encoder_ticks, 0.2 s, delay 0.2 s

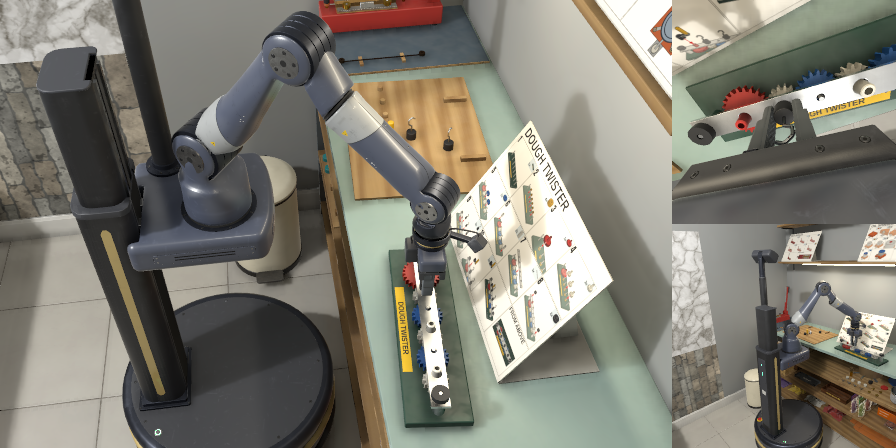R joints 36 44 81 0 55 -30, 455 -289 77, 0 0 -100, -12 -99 0, 24. Torso joints 502. Base. Camera 192 -1176 1162, 7 70 -71, 99 -12 -2
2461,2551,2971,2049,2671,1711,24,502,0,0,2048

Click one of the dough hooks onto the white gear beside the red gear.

2461,2552,2972,2049,2669,1711,35,502,0,0,2048
